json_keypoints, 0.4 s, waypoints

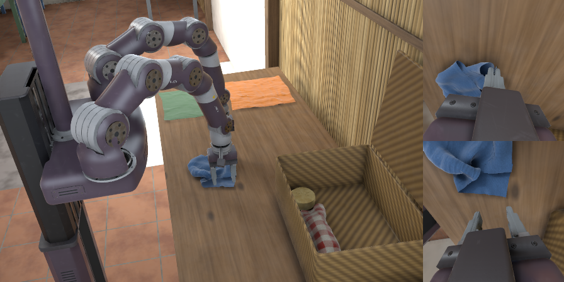R 384 108 65, 0 0 -100, 100 -3 0, 56. L 424 344 46, -1 0 -100, 100 -3 -1, 2. Base. Camera 204 -1091 1011, 10 83 -54, 98 -17 -8
{"right": {"points": [384.6, 107.7, 184.8, 345.9, 109.1, 65.0, 422.2, 107.0, 64.6]}, "left": {"points": [425.3, 344.1, 165.7, 435.2, 344.0, 45.6, 412.9, 344.7, 45.8]}, "base": [0.0, 0.0, 0.000]}

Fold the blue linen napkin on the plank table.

{"right": {"points": [388.3, 121.4, 175.8, 349.9, 127.0, 56.0, 425.4, 116.3, 55.6]}, "left": {"points": [425.2, 344.1, 165.6, 434.4, 344.0, 45.5, 413.6, 344.7, 45.7]}, "base": [0.1, 0.0, 0.000]}
